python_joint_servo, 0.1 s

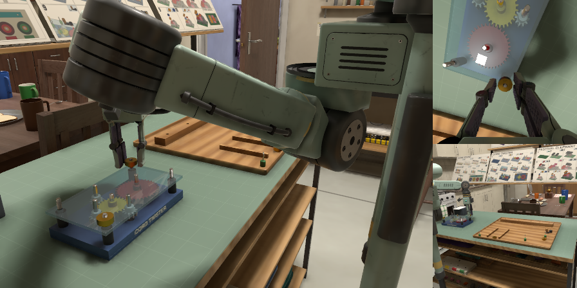R joints -70 113 82 120 66 85 -163, 624 36 82, 0 -1 -100, 93 38 0, 34. Torso joints 600. Base. Camera 127 559 384, 44 -82 -36, -88 -47 0
arm.servo_j([-1.221, 1.972, 1.427, 2.099, 1.150, 1.480, -2.849])
arm.gripper.move(0.034)
torso.move(0.600)
base.move(0.000, 0.000, 0.000)

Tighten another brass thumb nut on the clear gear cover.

arm.servo_j([-1.221, 1.972, 1.427, 2.100, 1.150, 1.480, -2.850])
arm.gripper.move(0.023)
